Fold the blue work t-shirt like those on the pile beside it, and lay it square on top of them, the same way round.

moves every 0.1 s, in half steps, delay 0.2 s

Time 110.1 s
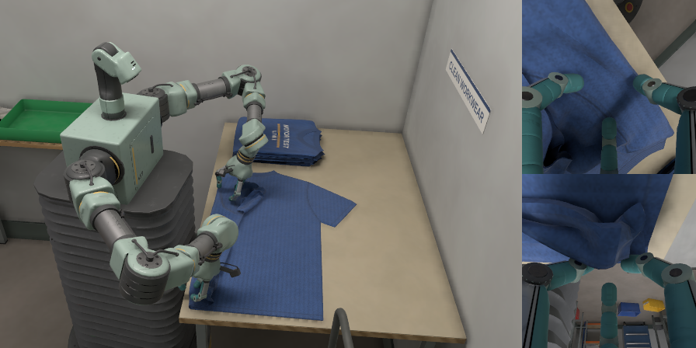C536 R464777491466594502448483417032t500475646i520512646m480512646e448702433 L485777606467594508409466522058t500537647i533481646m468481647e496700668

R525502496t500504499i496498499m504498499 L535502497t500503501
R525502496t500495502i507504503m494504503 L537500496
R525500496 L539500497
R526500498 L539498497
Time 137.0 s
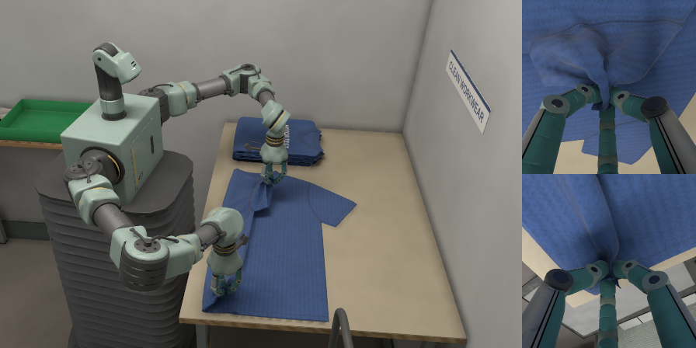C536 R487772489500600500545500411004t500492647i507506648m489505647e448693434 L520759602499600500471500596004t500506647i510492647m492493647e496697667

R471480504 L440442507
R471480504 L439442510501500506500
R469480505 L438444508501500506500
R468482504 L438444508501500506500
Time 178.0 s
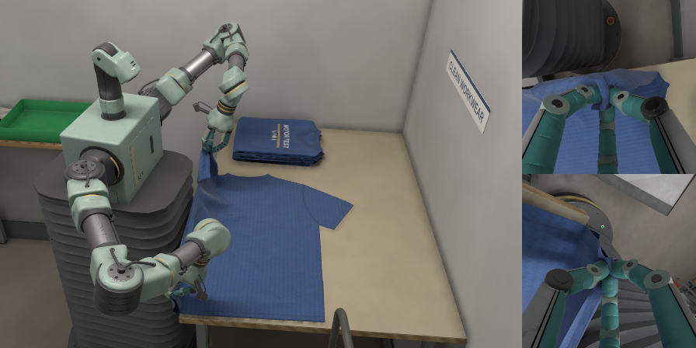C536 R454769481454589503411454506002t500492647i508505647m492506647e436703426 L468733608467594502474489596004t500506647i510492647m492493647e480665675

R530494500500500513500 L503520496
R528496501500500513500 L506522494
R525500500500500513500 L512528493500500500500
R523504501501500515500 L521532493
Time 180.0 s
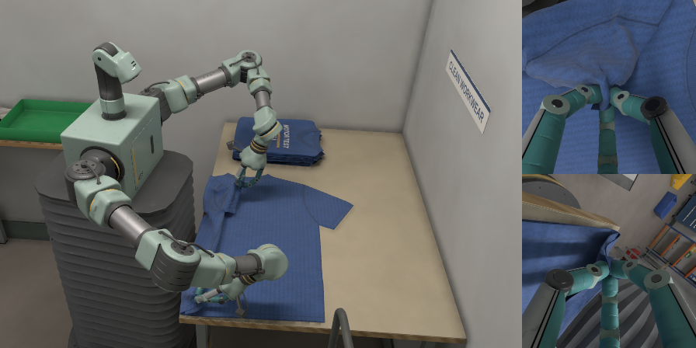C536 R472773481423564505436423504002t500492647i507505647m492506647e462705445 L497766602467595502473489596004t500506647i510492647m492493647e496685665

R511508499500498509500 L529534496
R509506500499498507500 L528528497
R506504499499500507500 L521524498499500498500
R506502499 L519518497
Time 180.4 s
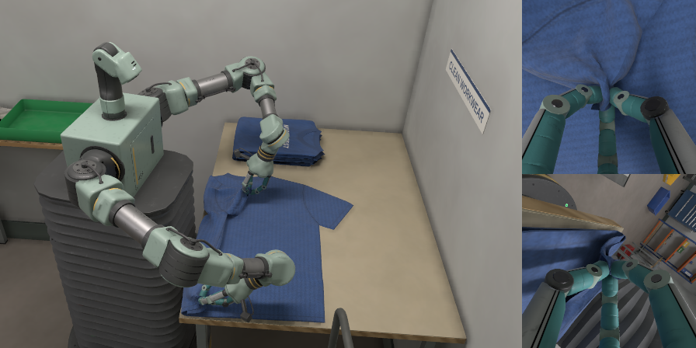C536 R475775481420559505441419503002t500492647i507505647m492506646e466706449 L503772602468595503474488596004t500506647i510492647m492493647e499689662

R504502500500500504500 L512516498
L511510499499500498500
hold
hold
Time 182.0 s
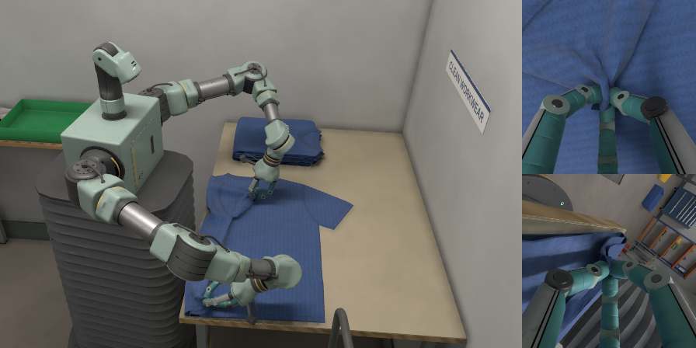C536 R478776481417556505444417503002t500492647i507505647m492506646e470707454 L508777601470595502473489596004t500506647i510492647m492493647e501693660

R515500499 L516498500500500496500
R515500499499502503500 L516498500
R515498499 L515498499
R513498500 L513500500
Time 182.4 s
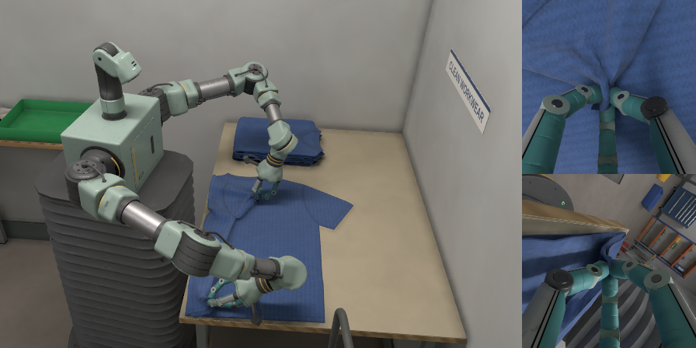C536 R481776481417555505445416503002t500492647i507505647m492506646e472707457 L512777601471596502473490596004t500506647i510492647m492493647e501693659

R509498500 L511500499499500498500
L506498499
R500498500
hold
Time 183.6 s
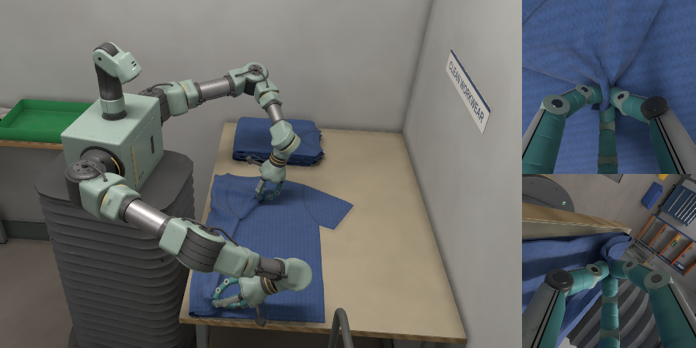C536 R484776480416554506446416504002t500492647i507505647m492506646e474707461 L514777601472596502473491596004t500506647i510492647m492493647e502693658

Rt500483502i517510502m483510503 L498496501501500497500t500523501i519490502m480489502
R498494501500500496500t500493501i509505502m492505502 Lt500511500i509495501m491494501
R498494501t500499500i502501500m498501500 Lm498498501
R500494500500500496500 L500496500t500499500i499500500
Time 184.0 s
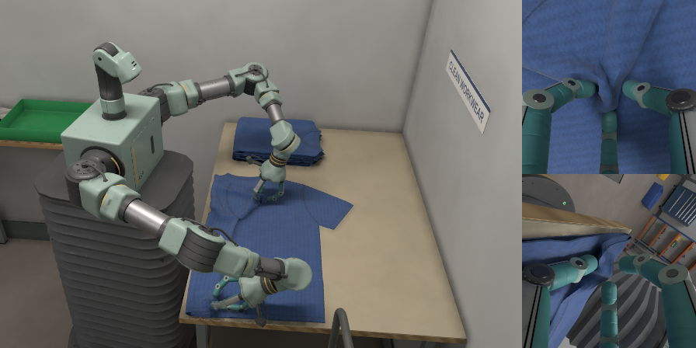C536 R484776480417555506445416504032t500475647i520512646m479512646e474707460 L514777601473596502473491596041t500529646i525486646m475486646e501693658

R500494500 L500494500
R503492501500498496500
R503492501500498496500 L499492498499500498500
R503490501501498493500 L499492498
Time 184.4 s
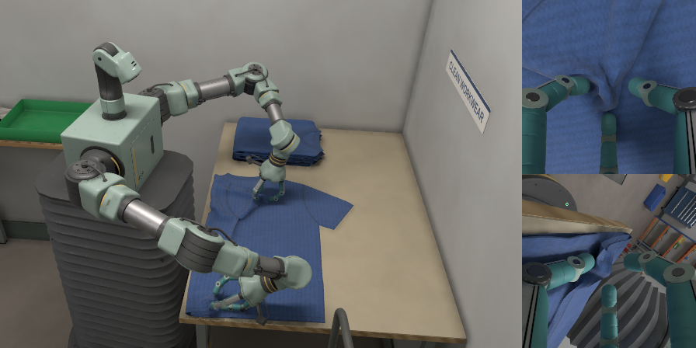C536 R484776480418556506444417504036t500474647i523513647m477513646e474706460 L515777601473596502473490596047t500531646i527484646m473484647e501693659

R503488501502498490500 L502490499500500496500
R506484503505494484500 L503486501500498496500
R510480506507490476500 L504478500501498493500
R515474508509488470500 L506470499501498493500
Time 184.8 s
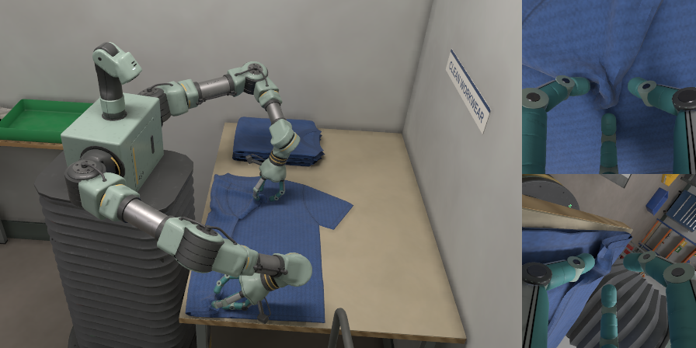C536 R485775481419559505441419503036t500474647i523513646m477513646e473705459 L515776601474597502473491596046t500531646i527484646m473484647e501692659

R519470510511488469500 L511462499500498491500
R524468512511488469500 L515458499500498491500
R529466512510486468500 L518456500500498491500
R532466513510486468500 L521456498500498491500
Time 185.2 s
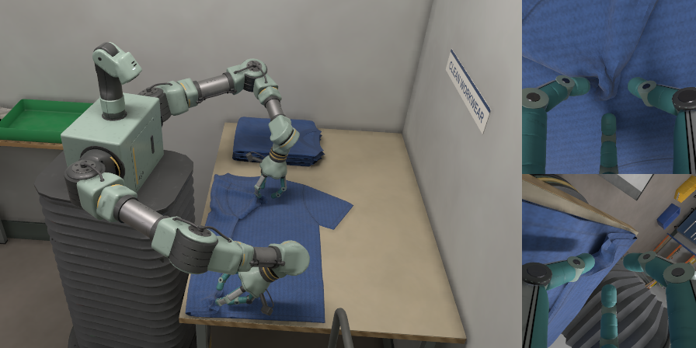C536 R488772482429570503430429496036t500474647i523513646m477513646e470701454 L516772601478598502472492596046t500531646i527484646m473484647e501690660

R534468513510486468500 L522460499500498491500
R536472512511486469500 L526468498500496491500
R538476512509484470500 L526476498501496493500e503486489
R539480509509478470500 L533486498501496493500e506488486
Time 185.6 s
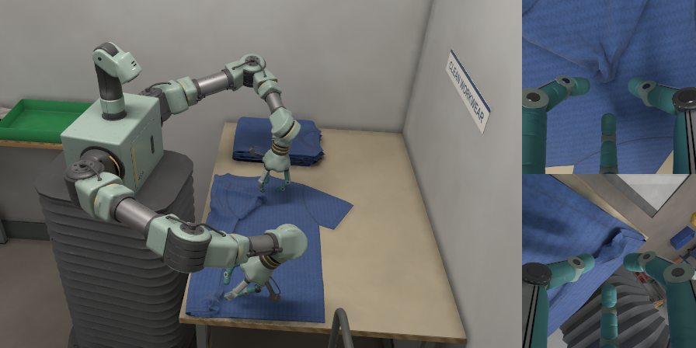C536 R494767484442581502419443486036t500474647i523513646m477513646e468697451 L520766601483599501470494595046t500531646i527484646m473484647e500686660

R543484509509470470500 L538492498501494493500
R547488507509464470500 L546496498500494491500
R551490507510462472500 L555496498500492491500
R556490507508460473500 L564496497500492491500
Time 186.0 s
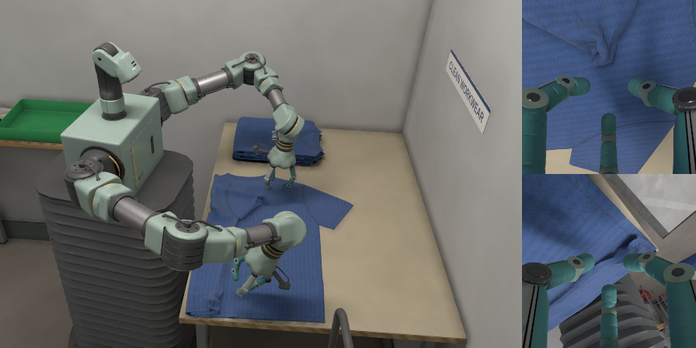C536 R501764485456590501413458474036t500474647i523513646m477513646e467694450 L526763600487599501467495594046t500531646i527484646m473484647e500683659

R559490505508460473500 L573496497500492491500
R564492505507460471500 L580498498500492491500
R565492504507462471500 L585498498500492491500
R566494501508464473500 L588498499500492491500
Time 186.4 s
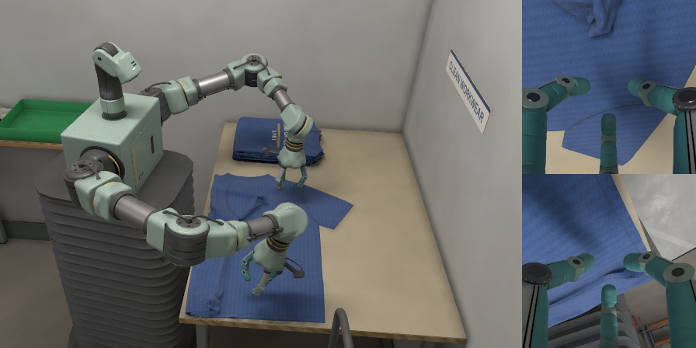C536 R510763486470596498416473453036t500474647i523513646m477513646e468692452 L536763600491600500463497593046t500531646i527484646m473484647e502684656

R564494500507466476500 L585496498500494491500
R559494500507470478500 L580496498501494493500
R553496501506474481500 L572496498501494493500
R546496501505478484500 L563496498
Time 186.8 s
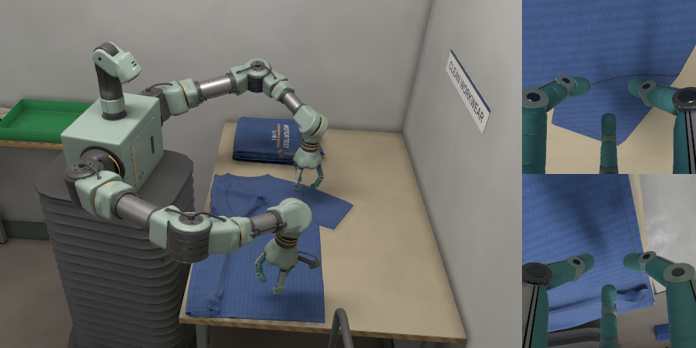C536 R522762487486599497425487435036t500474647i523513646m477513646e469692454 L550763600496600500459498591046t500531646i527484646m473484647e505687649

R538496500505480484500 L552496500502496495500
R530496500504484486500 L542498498500496496500
R522496499503488489500 L531496499
R512498498
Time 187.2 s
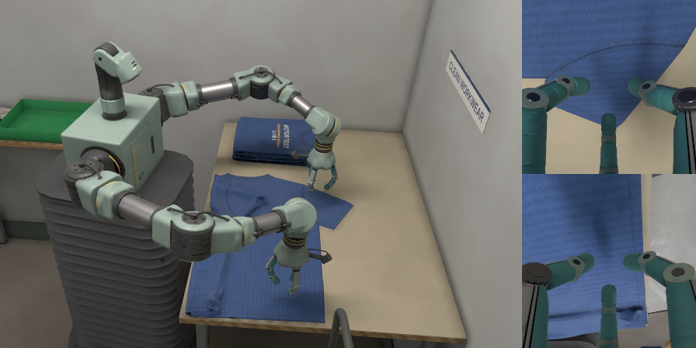C536 R531762487496600499434496425036t500474647i523513646m477513646e471693455 L562763600498600500456499590046t500531646i527484646m473484647e508689642

L507496501
hold
hold
hold
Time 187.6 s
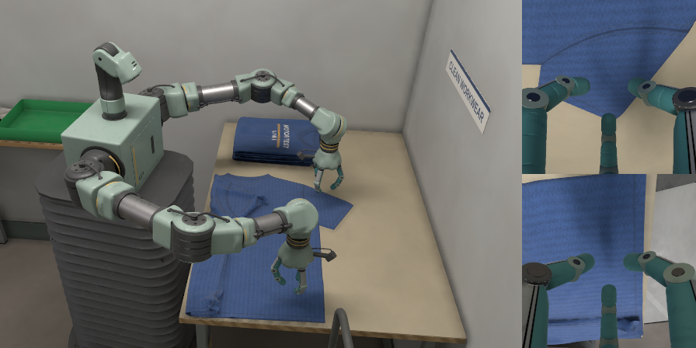C536 R534762487500600500438500422036t500474647i523513646m477513646e471693455 L566763599500600500455500589046t500531646i527484646m473484647e509690640

R504498498 L502498499
R511498494500498500500 L508500498
R522500490 L517502498
R529502487500496500500 L524504498
R539504484500496500500 L531506499
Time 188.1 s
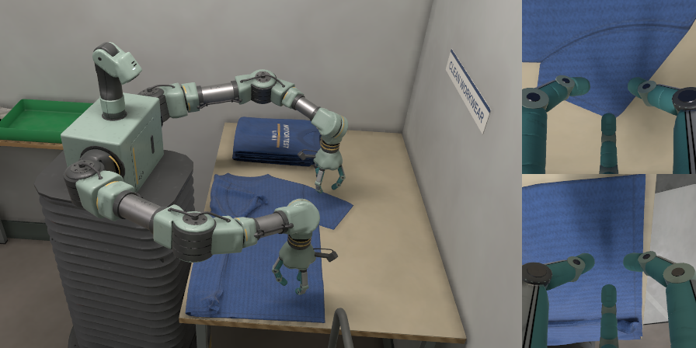C536 R535762486500600500438500421036t500474647i523513646m477513646e471693456 L567763599500600500455500589046t500531646i527484646m473484647e509691639

R542506482500494500500 L533510498
R544510481 L533512498501500497500
R542514482499494498500 L533514498
R537516485499494498500 L530516500
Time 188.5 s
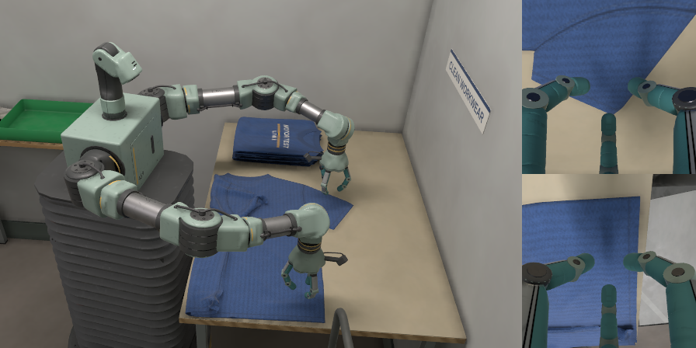C536 R542763483500600500440500420036t500474647i523513646m477513646e474694460 L573765599500600500455500589046t500531646i527484646m473484647e511693633

R533518485499494498500 L524518498
R526520486500494500500 L518520500
R521522489500494500500 L513520500
R513524491 L507522501
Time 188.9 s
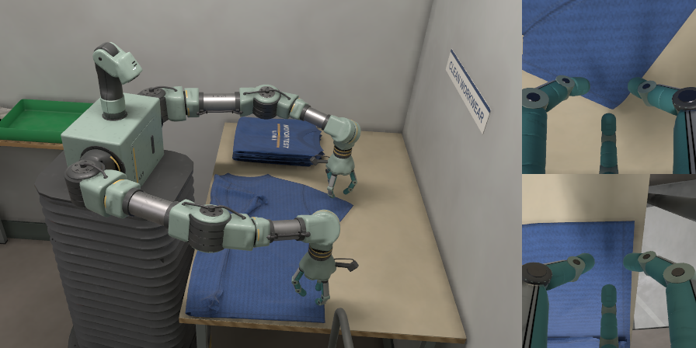C536 R549766481500600500443500418036t500474647i523513646m477513646e479697467 L578768599500600500455500589046t500531646i527484646m473484647e512698626

R508528494 L504524503
R505532493499498498500 L501528502
R503536494 L499532503
R502538495 L496530502
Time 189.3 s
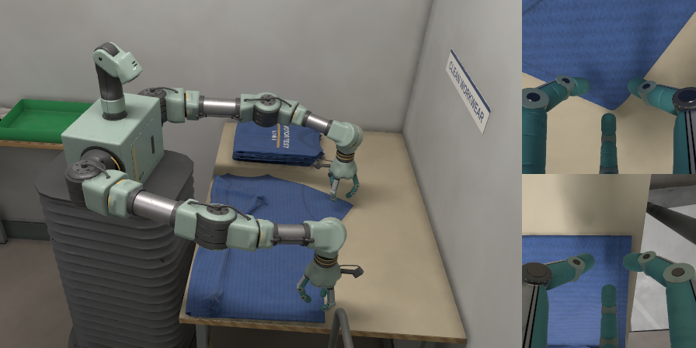C536 R552771479499600500445500417036t500474647i523513646m477513646e481701473 L581772599500600500455500589046t500531646i527484646m473484647e513702620

R499536498 L495530503
R497530499 L494522501
R494522501 L492516502
hold
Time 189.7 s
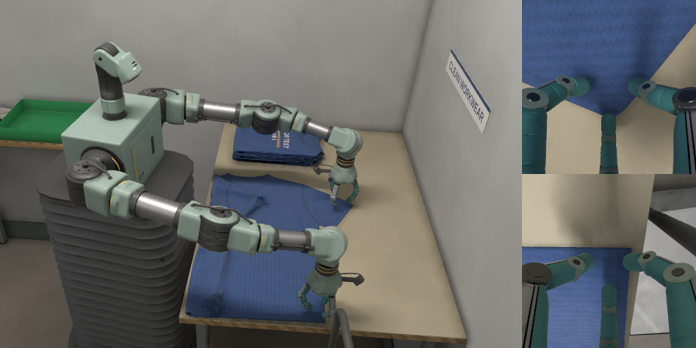C536 R553777478500600500445500416036t500474647i523513646m477513646e483705477 L582778599501600500455500589046t500531646i527484646m473484647e512707616

hold
hold
R493498499
hold
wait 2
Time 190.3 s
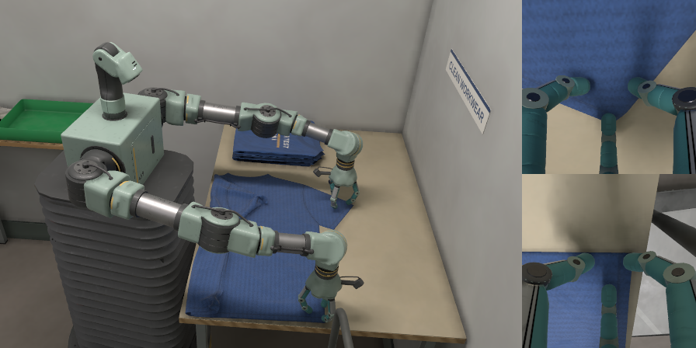C536 R553780478500600500445500416036t500474647i523513646m477513646e483708478 L582780599501600500455500589046t500531646i527484646m473484647e512709614

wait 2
R494498501 L491498500
R494502501 L491500500
R492504502
R492506502 L488500499
R492504502 L489500501
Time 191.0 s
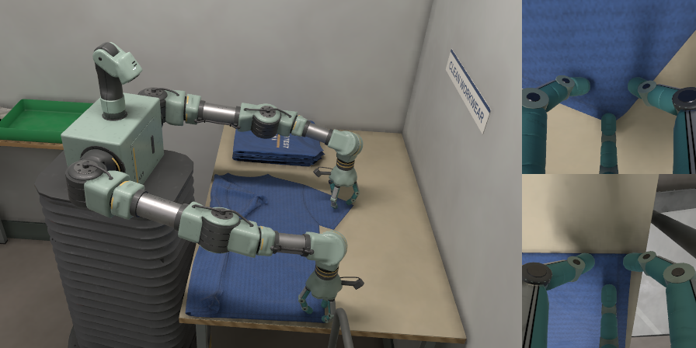C536 R553780478500600500445500417036t500474647i523513646m477513646e483708478 L582780599501600500455500589046t500531646i527484646m473484647e512709613

R491506500 L488500502
R492506502 L489502501
R494506501 L489504501
R494506501 L491504500
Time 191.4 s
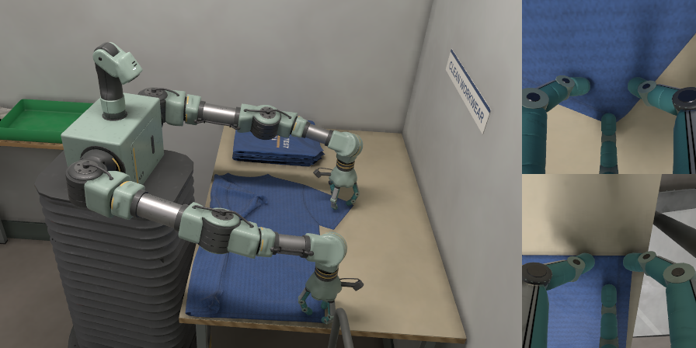C536 R553781478500600500445500417036t500474647i522513646m477513646e483709479 L582781599501600500455500589046t500531646i527484646m473484647e512710612

Rm500500501 L491504500
L491504500
Ri501500501
L489504501i500500501
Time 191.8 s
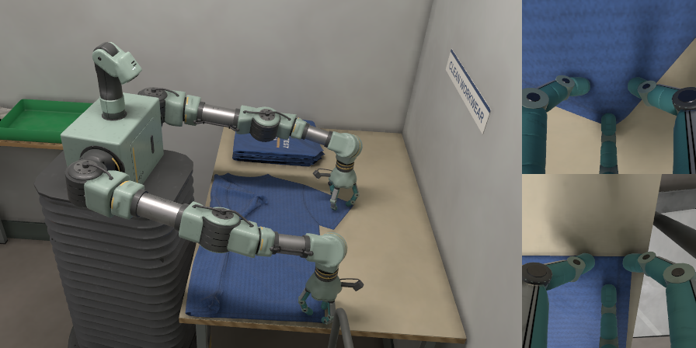C536 R553782478500600500445500417035t500474647i522513646m478513646e483709480 L582781599501600500455500589046t500531646i527484646m473484647e512711610

Rm500501501 L489504501t500500501
Lm499500500
hold
hold
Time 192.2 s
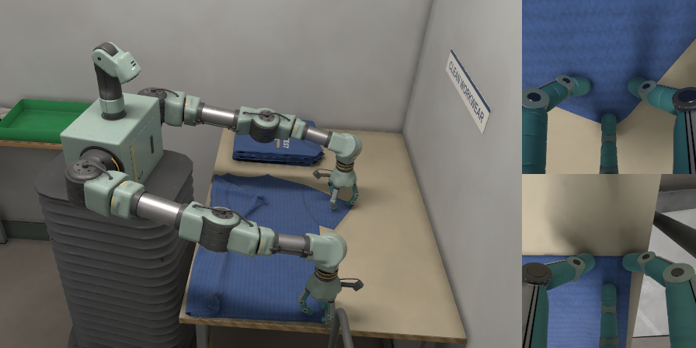C536 R553781478500600500445500417035t500474647i522513646m478512646e483709480 L582782599501600500455500589046t500531646i527485646m473484647e512711610

Rt500504500i497498501m503499501 Lt500495500i497502500m503502500
R492504502t500505500i496498500m504498500 Li496503500m504503500
Rt500505500i496498500m504498500 L491504500t500494500
Rt500505500i496498500m504498500 Lt500495500i496502500m504502500
R494504501t500505500i496498500m504498500 L491502500t500495500i496502500m504502500
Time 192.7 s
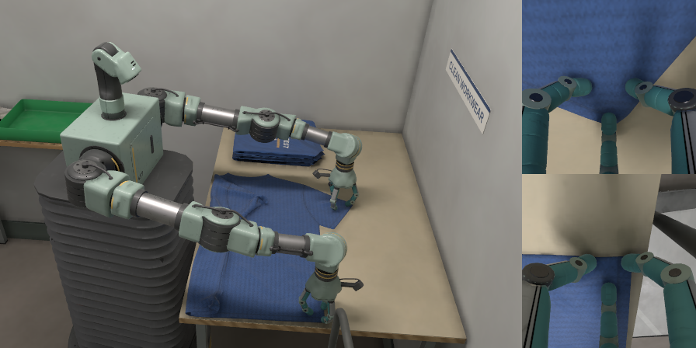C536 R553781478500600500445500417030t500477647i520511647m480511646e483709480 L582782599501600500455500589040t500527647i524486646m475486647e512711610

Rt500505500i496498500 Lt500495500m504502500
Rt500505500i497498501m503498501 Lt500495500i496502500m504502500
Rt500505500i497498501m503498501 Lt500495500m504502500
Rt500505500i496498500m503498500 Lt500495500i496502500m504502500
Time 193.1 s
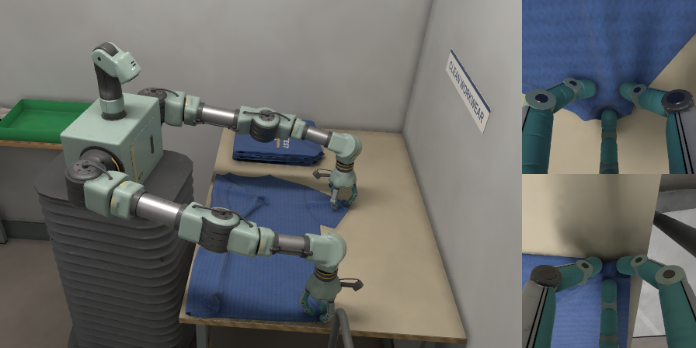C536 R553781478500600500445500417019t500483647i515509646m485509646e483709479 L582782599501600500455500589030t500521647i521488646m479488646e512711610

R494506501t500505500i496497500m504498500 Lt500495500m504502500
Rt500505500i496498500m504498500 Lt500495500i496502500m504502500
Rt500505499i496498500 Lt500496500m504502500
Rt500506499i496497500m504498500 L492504502t500496500i496502500m504502500
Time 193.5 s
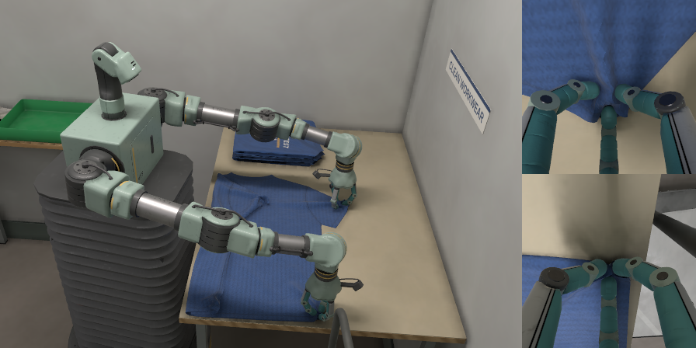C536 R553781478500600500445500417009t500489647i511506646m488507646e483709479 L582782599501600500455500589020t500515646i517490646m484490646e512711611

R492506502t500506499i496497500m504498500 Lt500495500i496502500m504503500
Rt500501499i500499500m504498500 Lt500495500i496502500m504503500
R492506502t500504498i498498499m502499499 L491502500t500495500i496502500m504503500
Rt500514493i485491491m514492492 Lt500495500i495503500m504504500
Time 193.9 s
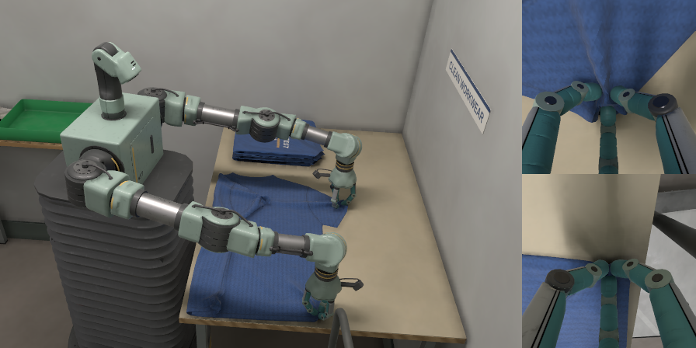C536 R553781478500600500445500417004t500491648i508506647m490506647e483709480 L582782599501600500455500589012t500510647i514492647m488492647e512711610

R494504501t500523486i474485480m525486481 L492504502t500499500m504504500
R494504501t500529480i467480471m532482472 Li494503499m505505499
Lt500492497i492504496m507506496
R494504501 L490504503t500482490i480511487m519512486
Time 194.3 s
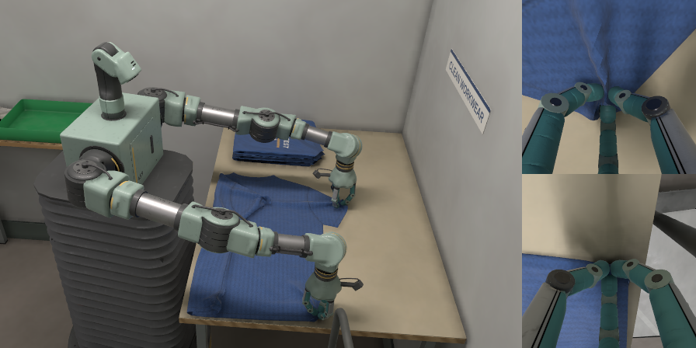C536 R553781478500600500445500416002t500492647i508506647m492505647e483709479 L582781599501600500455500589007t500508648i513493648m490493648e512711610

Rm530482473 Lt500473482i470517476m530518475
Lt500471480i468518473m532521471
Lm532521471
hold
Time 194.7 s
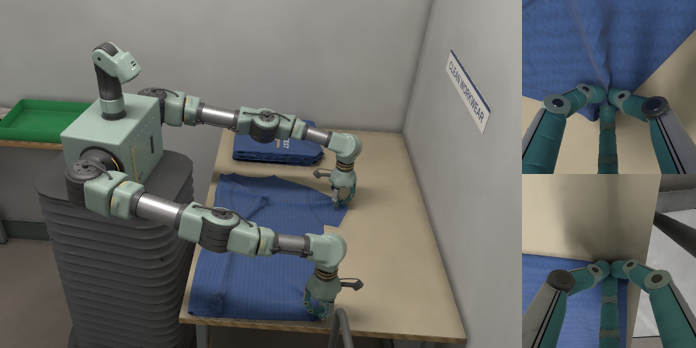C536 R553781478500600500445500416001t500493647i508506647m492505646e483709479 L582781599501600500455500589003t500506647i510494647m492493647e512711609

R494506501
hold
R492504502
hold
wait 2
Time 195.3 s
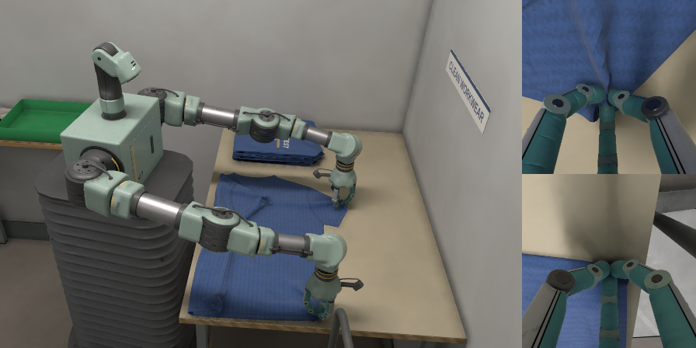C536 R553781478500600500445500417001t500493647i508506647m492505646e483709480 L582781599501600500455500589003t500506647i510493647m492493647e512711609

hold
R494506501
hold
R492504502
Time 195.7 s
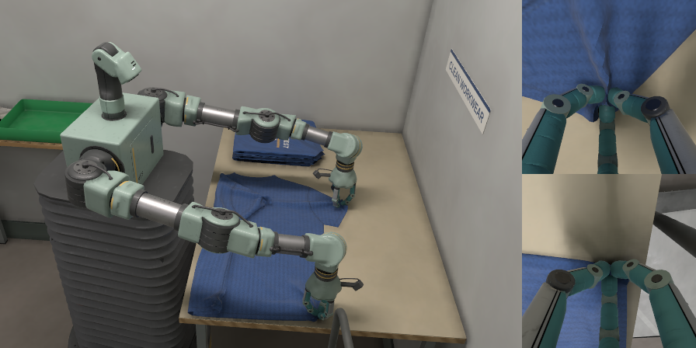C536 R553781478500600500445500416001t500493647i508506647m492505646e483709479 L582781599501600500455500589003t500506647i510493647m492493647e512711610

hold
hold
R494506501
hold
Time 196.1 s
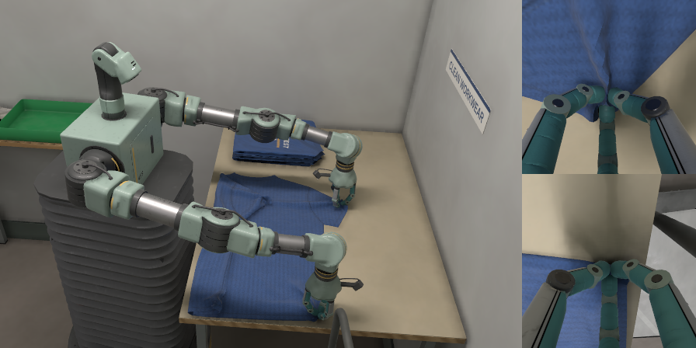C536 R553781478500600500445500416001t500493647i508506647m492505646e483709479 L582781599501600500455500589003t500506647i510493647m492493647e512711610

hold
R492504502
hold
hold
